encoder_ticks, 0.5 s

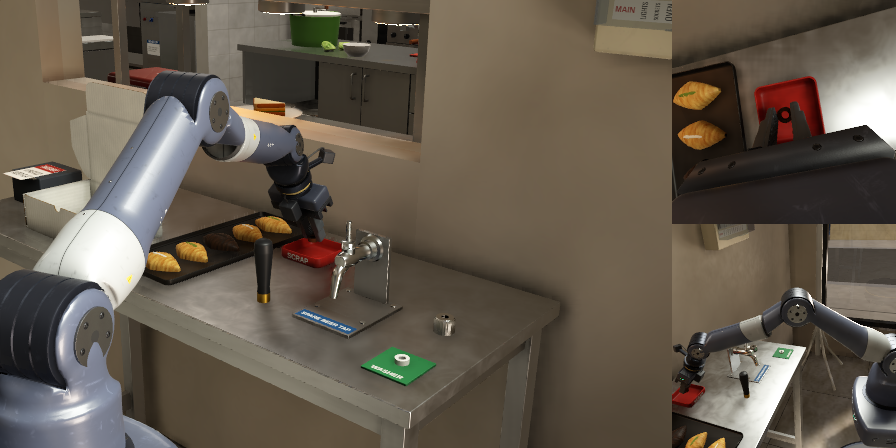R joints -7 64 42 -9 46 -161, 795 71 51, 49 -5 -87, -12 -99 -1, 20. Torso joints 483. Base. Camera -499 -627 576, 85 42 -33, 46 -89 3
1963,2775,2521,1944,2571,217,20,483,0,0,2048

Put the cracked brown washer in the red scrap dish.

1964,2777,2523,1944,2567,217,13,483,0,0,2048
